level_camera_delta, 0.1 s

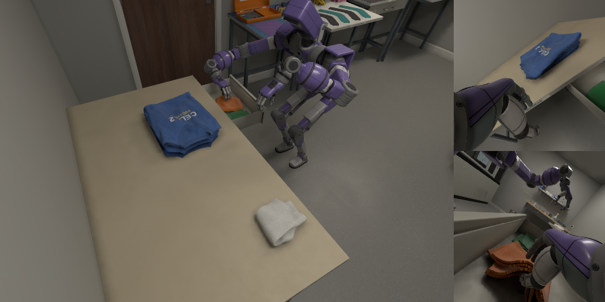R 17 985 1406, 22 93 -31, 53 -38 -76, 34, tips 15 22 124, 21 71 125, 4 71 125, -13 72 122. L 199 764 1027, 0 100 0, 87 0 49, 42, tips 15 -18 124, 21 -75 126, 4 -76 125, -13 -76 122. Base. Camera 1697, 1 73 69, 100 -2 0

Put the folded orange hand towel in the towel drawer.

R499497503501500500506t500497500i500504500m500504500r500504500 L500500500500500500501t500500500i500500500m500500500r500500500 B500500500
